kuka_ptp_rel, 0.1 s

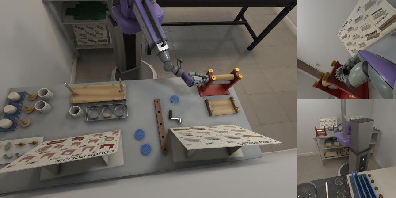R joints -3 65 32 123 -36 -36, 692 171 989, 36 93 0, 93 -36 -8, 12, tips 16 33 121, 24 60 122, 6 60 122, -8 29 64, -17 31 56. Torso joints 697. Base. Camera 949 -413 1705, -35 26 -90, 47 88 7

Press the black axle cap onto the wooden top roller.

GRIP(0.0)
